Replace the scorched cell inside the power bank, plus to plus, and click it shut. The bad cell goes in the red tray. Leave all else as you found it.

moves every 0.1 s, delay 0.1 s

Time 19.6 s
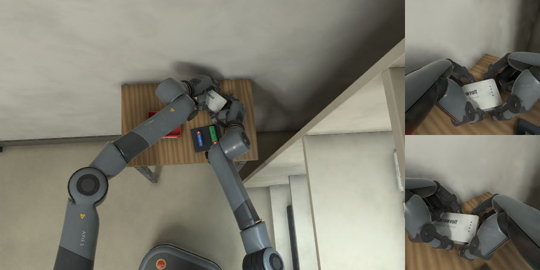C576 R516792348448576539567507574036t518510624i527581625m506544571r487541563e544755222 L509788355531593480455496411033t517487624i526421625m506455564r486457556e431723272

R501496500t504545486i497458484
Rt505547484i496455482m500500497r500500497
R500498500501499500500m500500497
Rm500500497r500501497 L499500500500500500500
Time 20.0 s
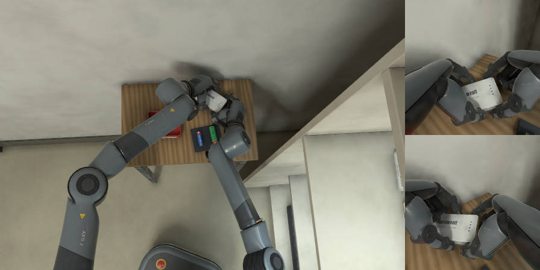C576 R516791348449577538566507575032t515514624i527580625m506544568r487541560e544755222 L509788355532593480455496411033t518488624i526421625m506455564r486457556e431723272

Rt507545485m500500497
hold
hold
hold
Rt508544485i496453481m500501500r500501499
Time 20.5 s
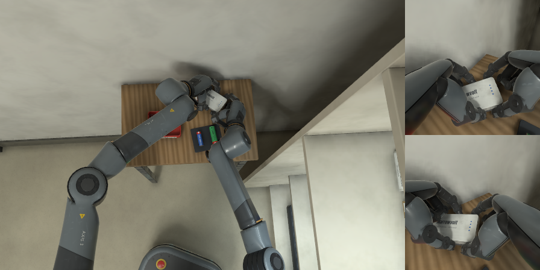C576 R516791349448576538566507575031t515515624i527581625m506544564r487542557e544755222 L509789355532593481455497411033t519488624i526421625m506455564r486457556e431723272

hold
L500499499
hold
hold
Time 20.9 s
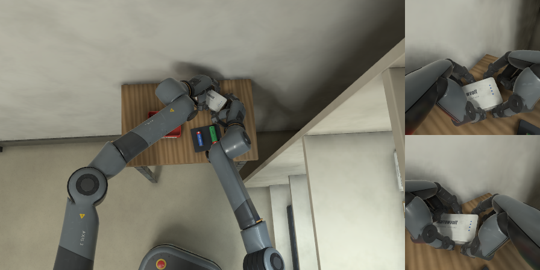C576 R516791349448576538566507575032t516514624i527581625m506545564r486543556e544755222 L509788355532593481455497411033t518488624i526421625m506455564r486457556e431723272

L499496499498500498500
L499493500496500495500
Rt508545484 L499491500495501494500
L499490500494501493500
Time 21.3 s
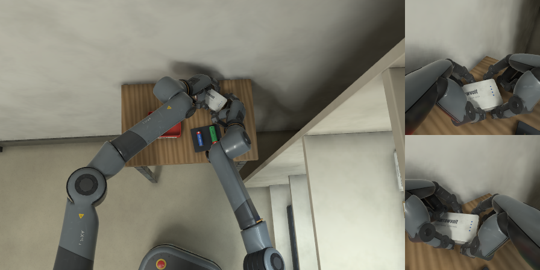C576 R516790349448576539566507575032t516514624i527580625m506545564r486543556e544755222 L509787355537590477455496411033t518488624i526421625m506455564r486457556e431724272

L499488500495500494500
L500486500497500496500
L500488499500501501500
L501488499504501506500
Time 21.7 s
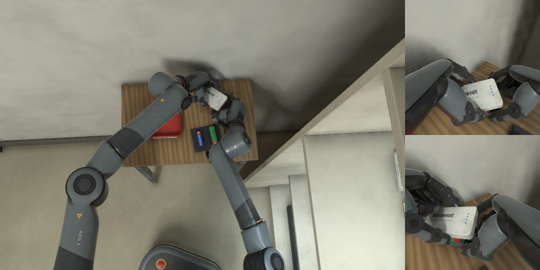C576 R516791349448576539566507575032t515514623i527580625m506545564r486543556e544755222 L509782355543586472455494411033t517487624i526421625m506455564r486457556e431724272

Rt510545485 L501488499506500509500e495481500
L501491498506500508500e497482501
L501494499504500505500
hold
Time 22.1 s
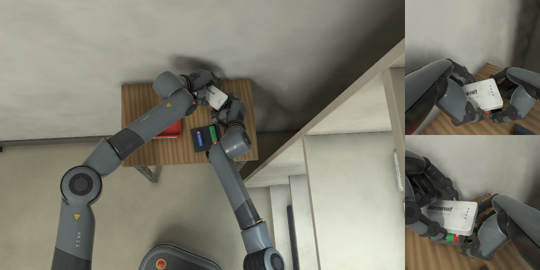C576 R516791348448576539566506575033t516514624i527580625m506545564r486543556e544755222 L509778355532592479455496411033t517487624i526421625m506455564r486457556e429718272

hold
Lt506455485
hold
L491499499500498500500
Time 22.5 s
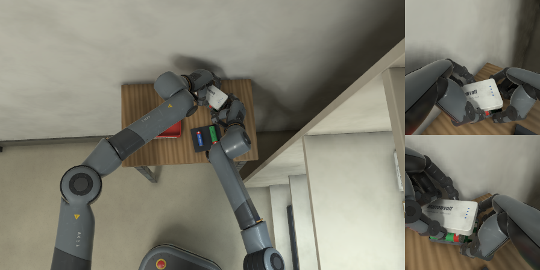C576 R516791349448576538566506575033t517514624i527580625m506545564r486543556e544755222 L509778355532593480455496411033t516487624i526421625m506455564r486457556e429717272

L480498499500494500500
L467498499500491500500
L456499498500488500500
R500500499 L451500498500486500500
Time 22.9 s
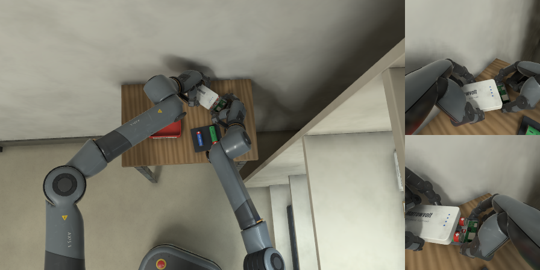C576 R516791349448576539566507575033t517514624i527580625m506545564r486543556e544755222 L499777355533593484464496407033t515487623i526421625m506455564r486457556e420714271

L451500498500486500500e463484489
R500500500 L453500498500486500500
Rt509546484 L452499499500486500500
R500500500 L451500498499487500500
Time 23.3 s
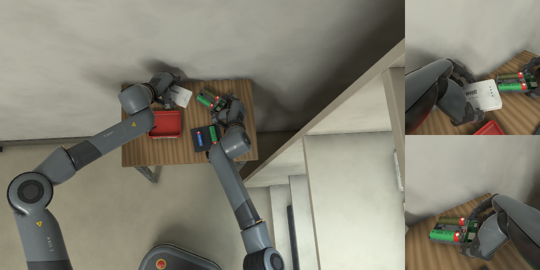C576 R516791349448576538566507575033t517514624i527580625m506545564r486543556e544755222 L477777355536593492486497401033t515487623i526421625m506455564r486457556e403708267

L452501498499487500500t509455485
L457505499500487500500
L464511499500489500500
L472517499500492500500
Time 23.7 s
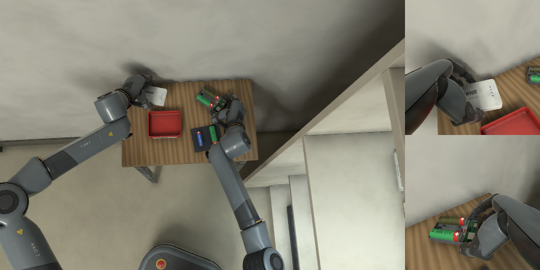C576 R516791349448576539566506575033t518513624i527580625m506545564r486543556e544755222 L457779354537593499506497400033t516487623i526421625m506455564r486457556e391706260

L481522499500495500500e495507498
L488521499500497500500e499505500
L494516500500498500500
L498511499
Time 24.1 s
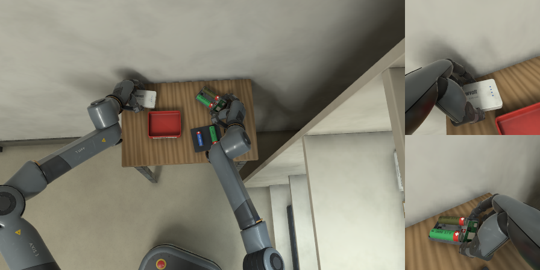C576 R516792349448576538566506575033t518513624i527580625m506545564r486543556e544755222 L449788354537593502513497401033t516487624i526421625m506455564r486457556e387709258

L500508499t508459489i496543484
L500504500t504480497i498521496
Lt499500500i500499500
Lt499500500
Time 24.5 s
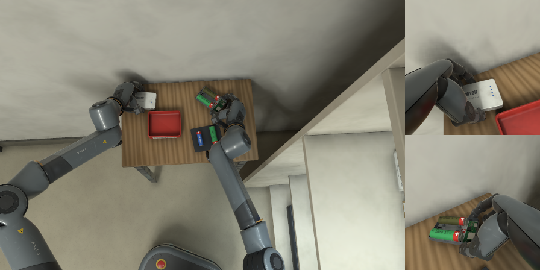C576 R516791349448576539566506575033t518513624i527580625m506545564r486543556e544755222 L449791354537593502513496401034t517489624i526421625m506455564r486457556e388711259

Lt500501500i500498500
Lt500501500i500499500
Lt500503499i500497500
Lt501509499i501491500m500501505r500502504
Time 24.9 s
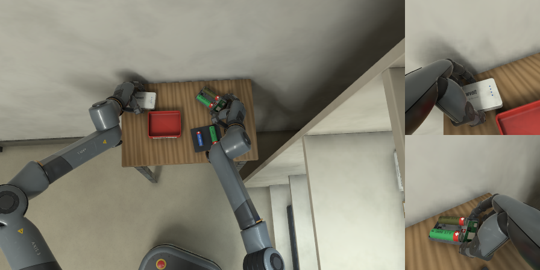C576 R516791349448576539566506575033t518513624i527580625m506545564r486543556e544755222 L449791354537593502513496401038t516491624i527418625m506455564r486457556e388711259

Lt501507500i501491500m500500506r500501505
Lt501504500i501495500m500500506r500501505
Lt500499500i500501500m500500506r500501506
L500502500r500501505
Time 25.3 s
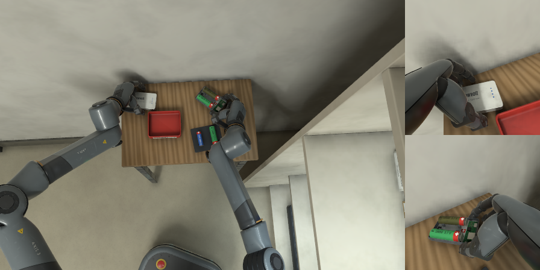C576 R516791349448576539566506575033t518513624i527580625m506545564r486543556e544755222 L449791354537593502513496401049t517498623i528409625m506455570r487459562e388711259

L500505500m500501504
L500505499r500500502
L500504499t500499501m500500501
Lt500499501
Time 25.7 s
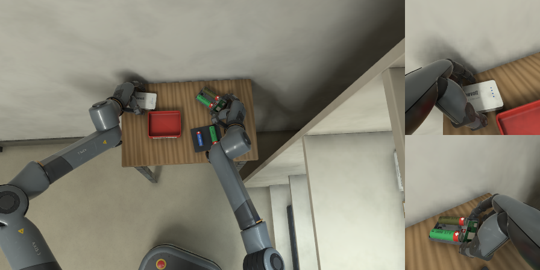C576 R516791348448576539566506575033t518513624i527580625m506545564r486543556e544755222 L449791354537593502513497401046t517497623i527411625m506457575r487460566e388711259

hold
hold
R500500500 L500501499t500499500
L500495499
L501487500t500499500
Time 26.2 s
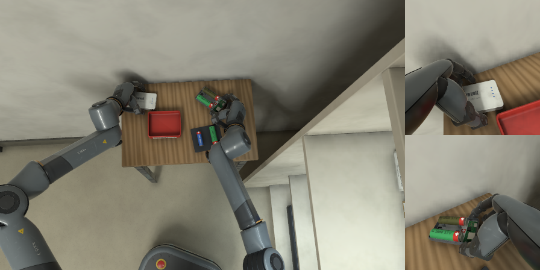C576 R516791348448576539566506575033t518513624i527580625m506545564r486543556e544755222 L449791354537593501513496401046t517496624i527411625m506456575r487460567e388711259

L501480500t499500500
L507481500t500501500
L515486501
L523491502
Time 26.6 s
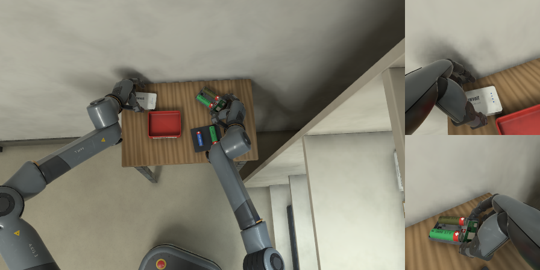C576 R516791348448576539566506575033t518513624i527580625m506545564r486543556e544755222 L450784354537593502513497401045t517496624i527411625m506456575r487460567e387708258

L527494503i500501500
L528496503t500495500i499507500
L527497502t500490500i499512500e517500510
L526498502t500490500i499512500
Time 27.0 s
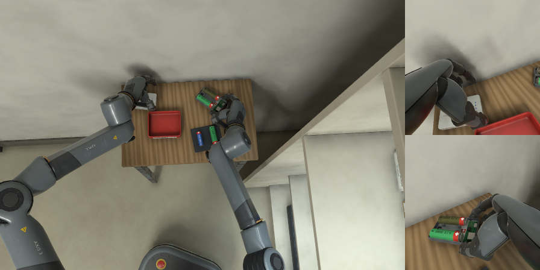C576 R516791349448576539566506575033t518513624i527580625m506545564r486543556e544755222 L461782355537593501513496401044t517495624i527413625m506456575r487460567e393709262

L526498502t500491500i499512500
L525500503t500492500i499512500
L525500503t500493500i500505500
L524500502t500492500i500504500
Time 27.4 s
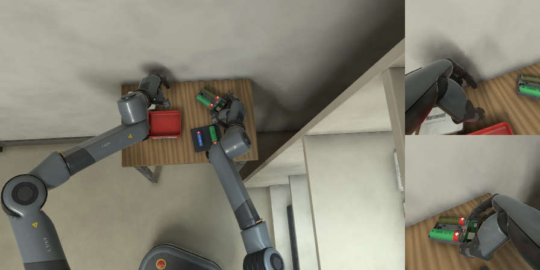C576 R516791348448576539566506575033t518513624i527580625m506545564r486543556e544755222 L473781357537593501513496401024t517483624i526430625m506456575r487460567e400710265

L524500502t500496499i499507498
L524500502500501500500t500500499i500501500
L525500502500502500500t500497500i500499500e520501506
L524501503500504500500t501485497i499512496m500500498r500500498
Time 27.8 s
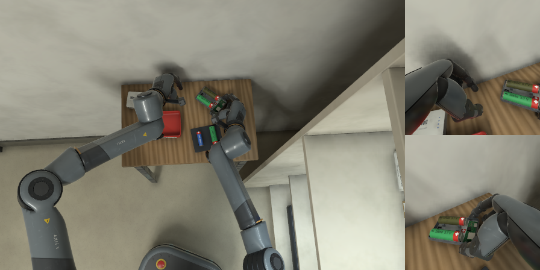C576 R516791348448576539566506575033t518513624i527580625m506545564r486543556e544755222 L483781358537593501513496401014t517477623i525436624m506456575r487460567e408712269

L523501503500506499500t500501500i500499500m500500499r500500499
L522502502499509499500t499500500i500499501m500500501r500500501
L523502503498511499500t499504501i500493502r500500501
L523502504498514499500m500500501
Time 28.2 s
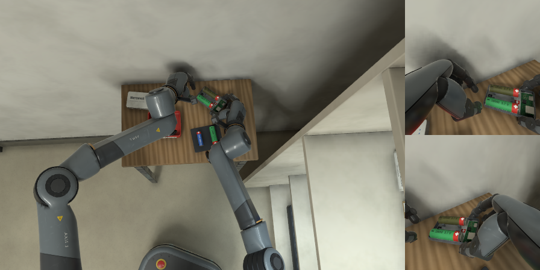C576 R516791348448576539566506575033t518513624i527580625m506545564r486543556e544755222 L494782359538592496503495400010t517473623i525437624m506456574r487460566e416713271

L522503504498516499500
L522503504498517499500
L522502504499518499500
L519502503499515499500
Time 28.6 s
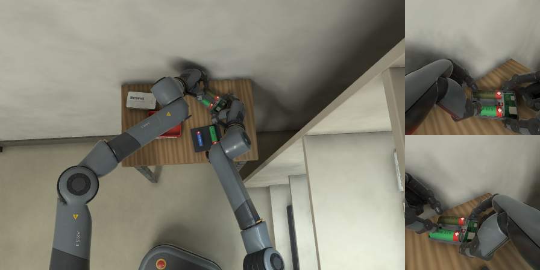C576 R516791348448576539566506575033t518513624i527580625m506545564r486543556e544755222 L504783360537591484480491402012t517473623i525434625m506456575r487460567e428719272

L514499506499512500500
L508501505498510500500
L501502505
L502508507499500500500t500501500i500499500 B500500500
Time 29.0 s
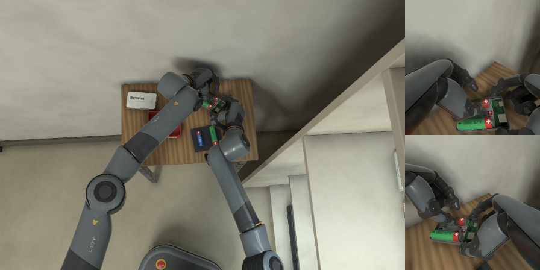C576 R515789347448576539565506575033t518513624i527580625m506545564r486543556e544755222 L511784360538590481467494406012t517473623i525434625m506456575r487460567e444726270

L501509508498500500500 B500500500
hold
Lt499497500
Rt508543485i496452482 Lt498494500
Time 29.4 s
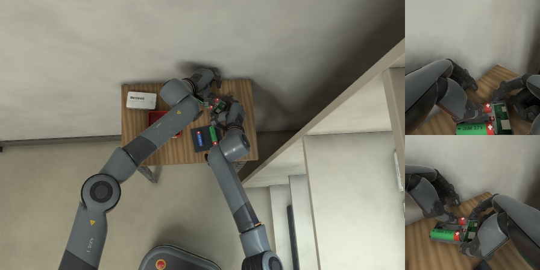C576 R516791346449577538566506575032t518515624i527582624m506545564r486543556e544755222 L513786362538592493468505405018t519479624i525433625m506456575r487460567e439725270

L502507506499500500500t497492500
Lt497491500
L500508504t496488499
Lt496491499
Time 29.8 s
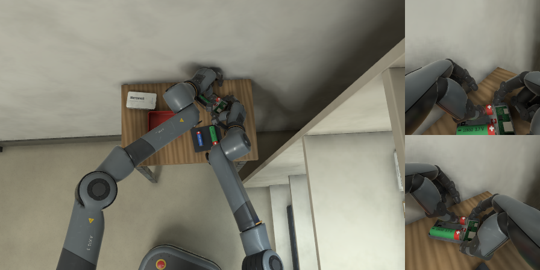C576 R516792347449577538566507575032t519516624i527583625m506545564r486543556e544755222 L514786363536593500467513406020t519482624i525433625m506456575r487460567e437723271

R496497505 L497508503494501501500t499490498i500503499
L495506501493500501500t500489498i500506499m500500498r500500498
L493503499493500501500m500500497
R497499503t507540486i496449481 L489500496493500501500r500500498
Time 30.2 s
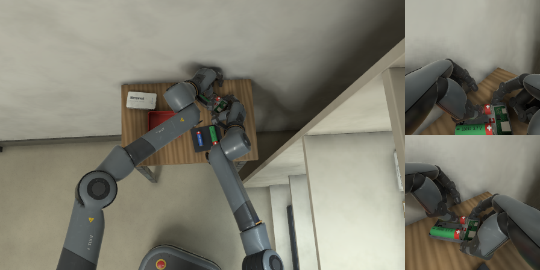C576 R516792348449577539566507575031t519517623i527584624m506545564r486543556e544755222 L514785363537593498470510405016t515479624i525436624m506456575r487460566e436723271

L486498495492499501500m500500498r500500498
R497499500 L484496493493498500500t500501501i500495501m500500502r500500502
R498497499 L483496493493498500500m500500503
R497494499500499500500 L483499494493497501500
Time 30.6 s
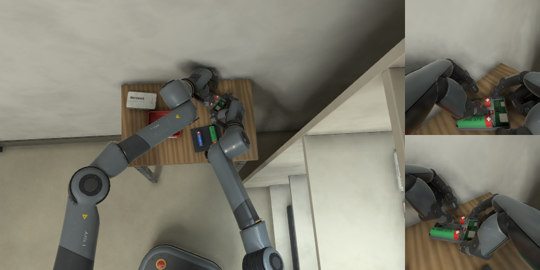C576 R515791349448576538566507575031t519516624i527583624m506545564r486543556e544755222 L509785361536593492473502404008t517471623i525438624m506456572r487460564e431720272

R494494499500498500500 L484501494494497501500e489491500
R491495498500496500500 L483503495494497501500e490493500
R488496498500493499500 L482503495494496501500
R486498499499492499500 L481504495494496501500t498503500
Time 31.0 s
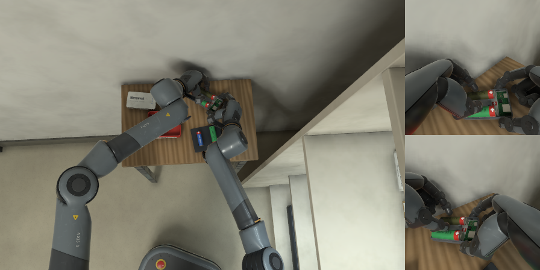C576 R512789348447577537563506578031t518516623i527583624m506545564r486543556e544755223 L502784359537592485478493403010t518471624i525434625m506456575r487460567e426717272

R484499499499491499500 L484505496495497501500
R483499499499490499500 L488506497496498501500t497504500
R485499499499492500500 L494506498498499501500t497503500
R488500499500494500500 L498507498499499501500
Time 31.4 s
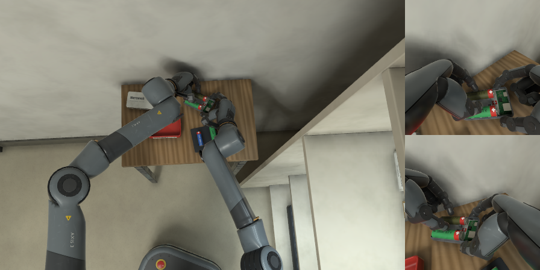C576 R506790347445578528552506585031t518517623i527583624m506545564r486543556e542753224 L495785357537591480483485403012t517474623i525434625m506456575r487460567e421716271

R491502499500496500500 L500508498
R497504500 L501505499
hold
Lt501502501
